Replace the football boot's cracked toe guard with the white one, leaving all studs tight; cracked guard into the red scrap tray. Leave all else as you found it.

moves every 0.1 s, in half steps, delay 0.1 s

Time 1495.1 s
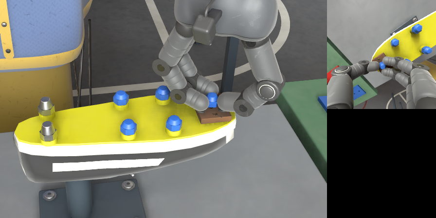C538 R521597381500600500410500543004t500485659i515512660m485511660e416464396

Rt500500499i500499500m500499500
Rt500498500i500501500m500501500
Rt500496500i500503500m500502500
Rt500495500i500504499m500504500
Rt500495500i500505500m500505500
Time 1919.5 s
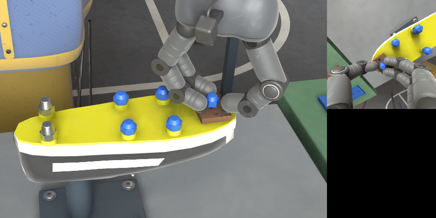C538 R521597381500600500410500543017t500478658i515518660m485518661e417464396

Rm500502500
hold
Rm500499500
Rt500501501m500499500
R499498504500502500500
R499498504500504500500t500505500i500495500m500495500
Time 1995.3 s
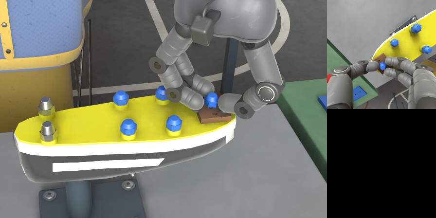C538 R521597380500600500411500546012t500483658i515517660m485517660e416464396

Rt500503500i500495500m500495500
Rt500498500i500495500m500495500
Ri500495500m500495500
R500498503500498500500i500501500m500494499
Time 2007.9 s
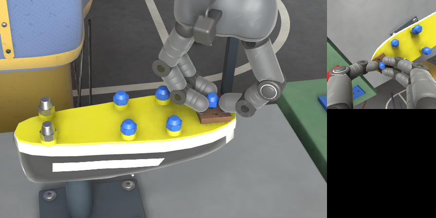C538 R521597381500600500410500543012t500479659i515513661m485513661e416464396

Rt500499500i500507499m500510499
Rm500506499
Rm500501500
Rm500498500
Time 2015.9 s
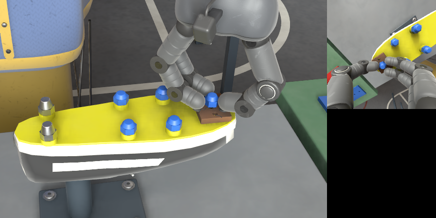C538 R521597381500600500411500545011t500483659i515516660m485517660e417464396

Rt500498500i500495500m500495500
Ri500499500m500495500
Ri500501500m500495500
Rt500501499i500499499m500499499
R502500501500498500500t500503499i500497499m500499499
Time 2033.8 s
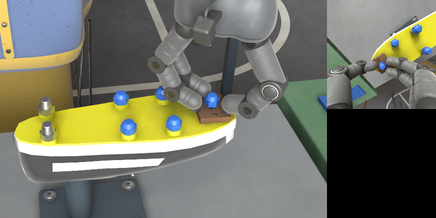C538 R521597380500600500411500545016t500481658i515519660m485519660e416464396

Ri500495500m500495500
Rt500503500i500495500m500495500
Rt500503500i500495500m500495500
R499498502t500498500i500495500m500495500
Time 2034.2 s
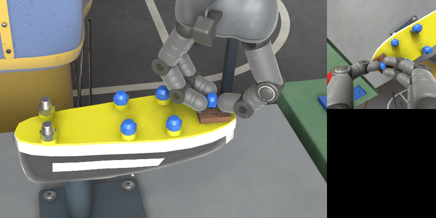C538 R521597380500600500411500545007t500485659i515514660m485514660e417464396

Ri500500499m500495500
R499498502t500500499i500499499m500497499
R502498501500498500500t500503499i500499499m500499499
R502498501500496500500t500505498i500497499m500497498
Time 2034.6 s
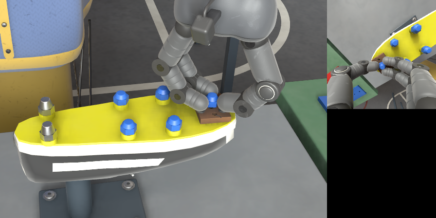C538 R520597381500600500411500545006t500483659i515512660m485511661e416464396

Rm500497498
R499498502500498500500t500500499i500499500m500499500
Rt500497500i500501500m500501500
Rt500496500i500503500m500502500
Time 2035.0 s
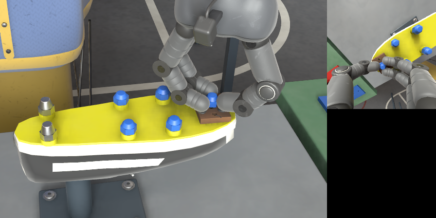C538 R521597381500600500410500543005t500484658i515511660m485512661e416464396

Rt500495500i500504500m500503500
Rt500495500i500505500m500505500
Ri500507500m500509500
Rm500509499
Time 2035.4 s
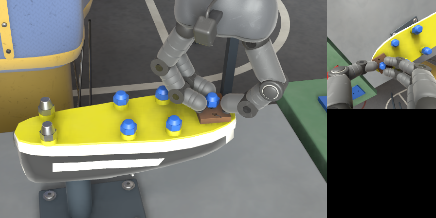C538 R521597380500600500410500543016t500478658i515517660m485517661e416464396

Rm500504499
hold
Rm500499500
Rm500499500
R500498503498502499500
R500498503498504499500t500505500i500496500m500496500
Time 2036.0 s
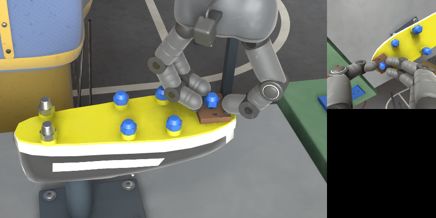C538 R521597380500600500410500543021t500477658i515520660m485521660e416464396

R500498503500504500500i500495500m500495500
Ri500495500m500495500
Rt500503500i500495500m500495500
Rt500503500i500495500m500495500
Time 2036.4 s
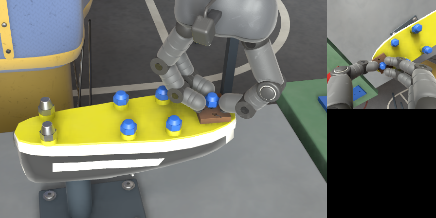C538 R521597381500600500411500545012t500482658i515515660m485516660e416464396

Rt500503500i500495500m500495500
Rt500504500i500495500m500495500
Rt500499500i500501500m500495500
Rm500494500
R500498503500498500500t500501499i500498499m500499499
R500498503500496500500t500504498i500495498m500498498
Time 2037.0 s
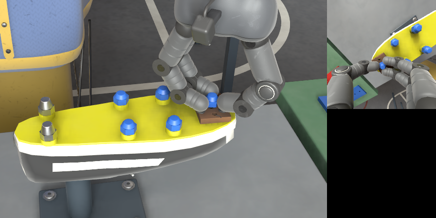C538 R521597381500600500411500545006t500483659i515512660m485511661e416464396

Ri500496498
R502498501499498502500t500501500i500500499m500499500
Rt500498501i500502501m500500501
Rt500496501i500504501m500502501
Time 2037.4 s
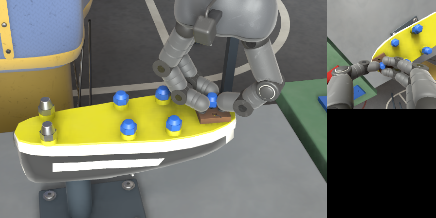C538 R521597381500600500410500543005t500485658i515512660m485511661e417464396

R499498502t500495500i500504500m500503500
Rt500494500i500505500m500505500
Ri500507499m500511499
Rt500498500i500505500m500510499
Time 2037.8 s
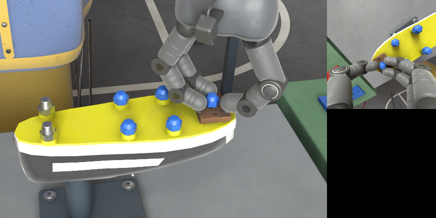C538 R521597381500600500410500543013t500480659i515516660m485514661e417464396

Rm500506499
Ri500501500m500501500
Rm500498500
hold
R500498503500502500500
R500498503500506500500t500505500i500496500m500496500
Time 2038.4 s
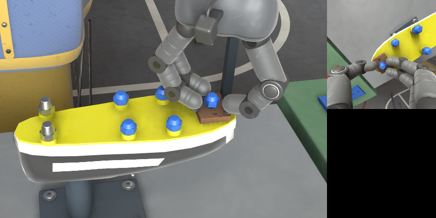C538 R521597381500600500410500543021t500477659i515521660m485521660e417464396

Ri500495500m500495500
R499498502t500505500i500495500m500495500
Rt500504500i500495500m500495500
Rt500503500i500495500m500495500
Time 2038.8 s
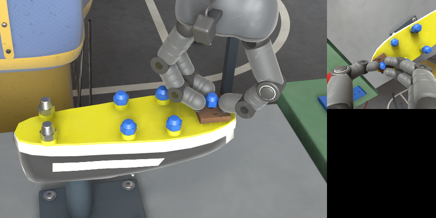C538 R521597381500600500411500545010t500483659i515515660m485515660e417464396

Rt500503500i500495500m500495500
Rt500499500i500495500m500495500
Ri500500499m500494500
Rt500501499i500499499m500499499
R500498503500498500500t500504498i500498499m500499498
R500500503500496500500t500506497i500496498m500498497
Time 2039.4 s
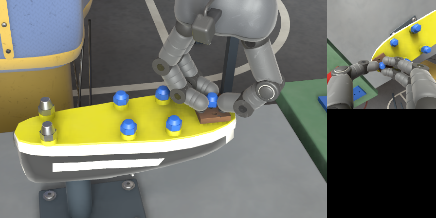C538 R520597381500600500411500545006t500483659i515512660m485511661e417464396

R500498503500496500500t500503499i500498499m500498499
Rt500499500i500499500m500499500
R499498502t500498500i500502500m500501501
Rt500497500i500503500m500502500
Rt500496500i500504500m500504500
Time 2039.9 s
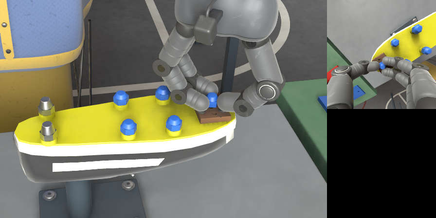C538 R521597381500600500410500543006t500484659i515511660m485512660e417464396

Rt500495500i500505500m500505500
Rt500496500i500507500m500510500
Rm500507500
Rm500504500
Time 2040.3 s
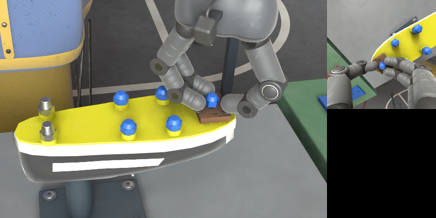C538 R521597381500600500410500543016t500479659i515517660m485517660e417464396

hold
hold
R500498503500502500500
R500498503500504500500t500506500i500496500m500495500
Ri500495500
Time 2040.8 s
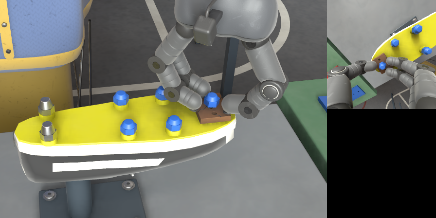C538 R521597381500600500410500544021t500478659i515521660m485521660e417464396

Rt500506500i500495500m500495500
Rt500504500i500495500m500495500
Ri500495500m500495500
Rt500497500i500495500m500495500
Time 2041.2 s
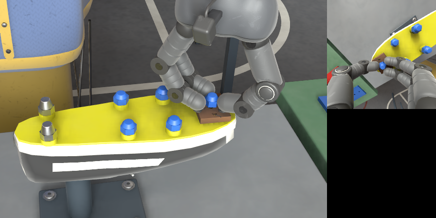C538 R521597381500600500411500545008t500484659i515514660m485515660e417464396

Ri500495500m500494500
Ri500500499m500494500
Rt500502499i500499499m500499499
R502498501498498499500t500505498i500498498m500499498
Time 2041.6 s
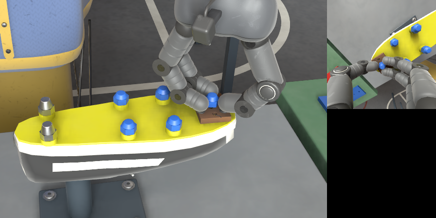C538 R520597381500600500411500545007t500481659i515512660m485510661e417464396

Rt500506497i500496498m500498497
R502498501500498500500t500503499i500497499m500498499
Rt500500499i500499500m500499500
R500496503500498500500t500498501i500501501m500500501
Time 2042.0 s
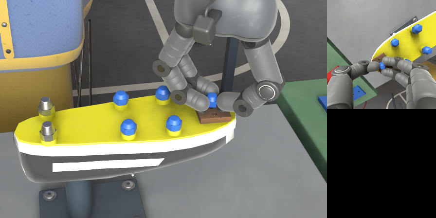C538 R521597381500600500410500543004t500485658i515511660m485511660e417464396

Rt500496500i500503500m500502500
Rt500495501i500504500m500503500
Rt500495500i500505500m500505500
R499498502t500496500i500508500m500510500
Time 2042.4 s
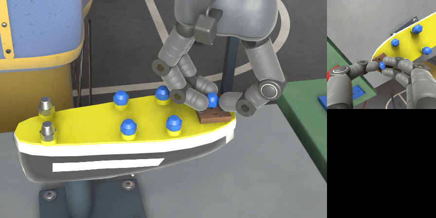C538 R521597381500600500410500543011t500480658i515514660m485513661e417464396

Rt500499500i500506500m500508499
Rm500504499
Ri500501500
hold
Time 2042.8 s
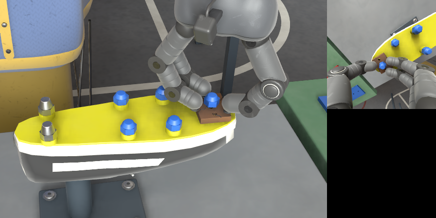C538 R521597381500600500410500543020t500478658i515521660m485521660e417464396

hold
R500498503500502500500
R499498502500506500500t500504500i500497500m500497500
Rt500505500i500495500m500495500
R499498502500502500500i500495500
Rt500503500i500495500m500495500
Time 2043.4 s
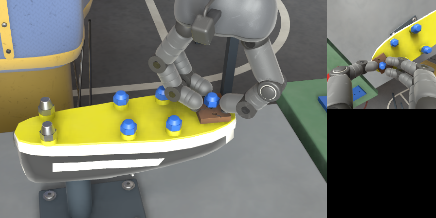C538 R520597381500600500411500545015t500481658i515518660m485518660e416464396

Rt500503500i500495500m500495500
Rt500503500i500495500m500495500
Rt500498500i500495500m500495500
Ri500495500m500495500
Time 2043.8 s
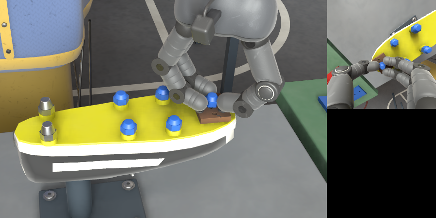C538 R520597381500600500411500545006t500484659i515511660m485512660e416464396

Ri500500499m500495500
R502498501500498500500t500502499i500499499m500499499
R502498501500496500500t500505498i500498498m500499498
R502498501500496500500t500506498i500497498m500498497
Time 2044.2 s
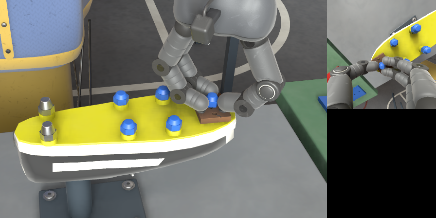C538 R520597381500600500410500544006t500483658i515511660m485511661e416464396

Rt500502499i500499499m500500499
Rt500497500i500505500m500505500
Rt500494500i500509500m500508500
Rt500494501i500510500m500509500
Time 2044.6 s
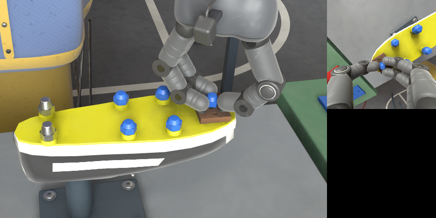C538 R521597381500600500410500543008t500483658i515513660m485514660e416464396

hold
Ri500503500m500503500
hold
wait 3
R500498503500504500500t500506500i500496500m500496500
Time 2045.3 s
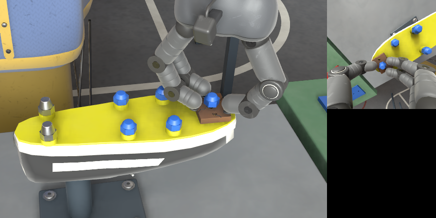C538 R521597381500600500410500543021t500478659i515521660m485521660e416464396

Ri500495500m500495500
Rt500506499m500495500
R499498502t500504499i500495500m500495500
Rt500503500i500495500m500495500
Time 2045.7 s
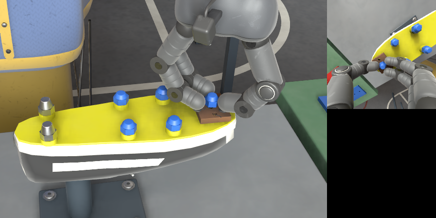C538 R521597381500600500411500545010t500484659i515516660m485516660e416464395

Rt500498500i500495500m500495500
Ri500495500m500495500
Ri500501500m500495500
Rt500501500i500499500m500498500
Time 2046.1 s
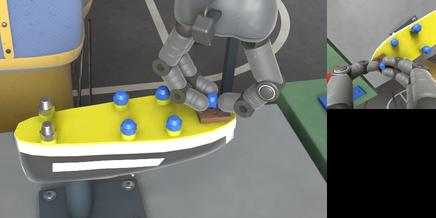C538 R520597381500600500411500545007t500482659i515511660m485511661e416464395

R502498501500498500500t500503499i500499499m500499499
R502500501500496500500t500504498i500497499m500498498
Rt500502499i500498499
Rt500499500i500499500m500499500
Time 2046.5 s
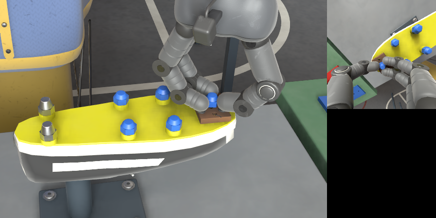C538 R521597381500600500410500543005t500484658i515511660m485511660e416464396

Rt500498501i500501500m500501501
Rt500496501i500503501m500502501
Rt500496500i500505500m500504500
Rt500495500i500506500m500505500
R499498502i500507500m500510500
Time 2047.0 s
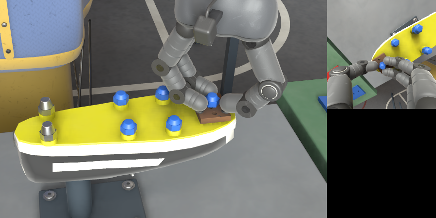C538 R521597381500600500410500543012t500480659i515515660m485513661e416464396

Ri500505500m500510500
hold
Rm500501500
hold
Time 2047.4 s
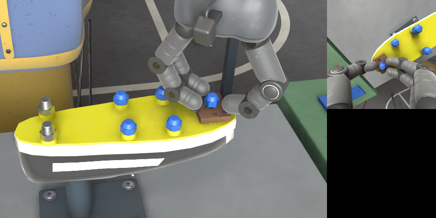C538 R521597381500600500410500543022t500477659i515520660m485522660e416464396

Rt500501500m500498500
hold
R500498503500504500500t500505500i500496500m500495500
Ri500495500m500495500
Rt500504500i500495500m500495500
Rt500503500i500495500m500495500
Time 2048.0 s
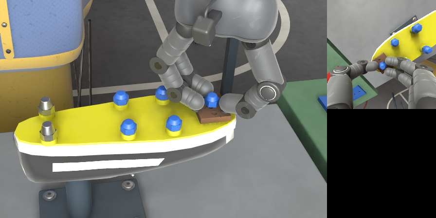C538 R521597381500600500411500545013t500482659i515517660m485518660e416464395

Rt500503500i500495500m500495500
Rt500503500i500495500m500495500
Rt500501500i500495500m500494500
Rt500499500i500500499m500494500
Rt500501499i500499499m500499499
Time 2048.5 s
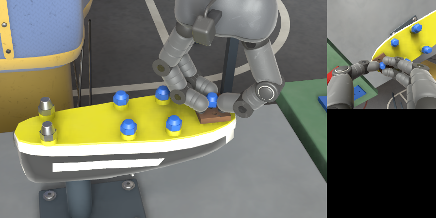C538 R521597381500600500411500545005t500484659i515512661m485512661e416464395

R499498502498498499500t500503498i500498498m500499498e503498505
R500498500498496499500t500505497i500496498m500498497
R500498503t500503499i500498499m500498499
R499498502500498500500t500501500i500499500m500499500
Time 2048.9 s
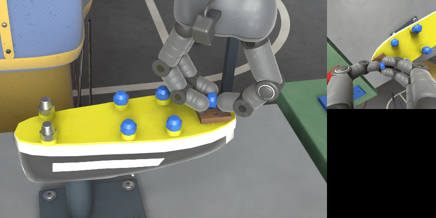C538 R521597381500600500410501543004t500484658i515511660m485511660e416463396

Rt500498501i500502501m500501501
Rt500497500i500503500m500502500
Rt500496500i500505500m500504500
Rt500495500i500505500m500505500
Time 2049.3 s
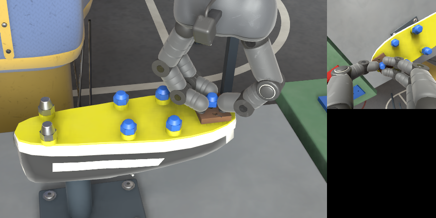C538 R521597381500600500410501543007t500483659i515512660m485512661e416463396

Rt500496500i500507500m500510500
Rm500510500
R500498503
Rm500501500
